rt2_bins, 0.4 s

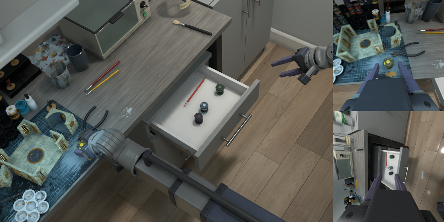R 717 56 322, 49 49 -72, -50 -51 -70, 36. L 548 698 322, 50 49 -72, 70 -71 0, 54. Camera -120 398 1356, 58 3 -81, -11 -99 -12

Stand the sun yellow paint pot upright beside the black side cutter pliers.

0 128 128 128 128 128 128 141 105 105 141 141 115 128 28
